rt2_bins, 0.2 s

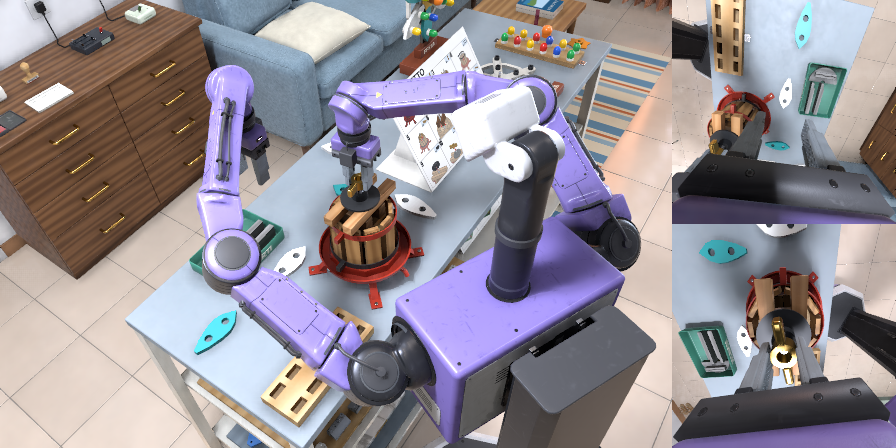R 518 9 288, 0 0 -100, -85 -53 0, 33. L 580 225 381, 0 0 -100, 91 40 0, 52. Base. Camera -359 457 1206, 63 -27 -73, -49 -87 -10

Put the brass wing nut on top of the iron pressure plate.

0 128 128 128 128 128 128 56 128 128 128 128 128 128 115 128 128 128
